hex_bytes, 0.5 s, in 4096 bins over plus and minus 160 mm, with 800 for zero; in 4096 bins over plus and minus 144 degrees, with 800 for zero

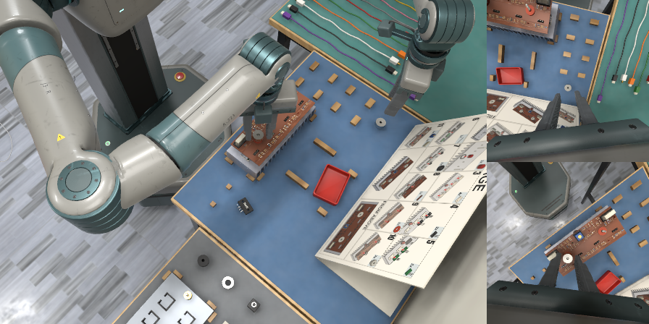R 37 824 426, 0 100 0, 100 0 9, 34. L 339 807 495, -1 100 0, 34 0 94, 36. Base. Camera 920, 0 92 40, 100 0 0

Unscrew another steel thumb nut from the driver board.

8017FC7FD8028027B1FFF800800800800800800B87800800800
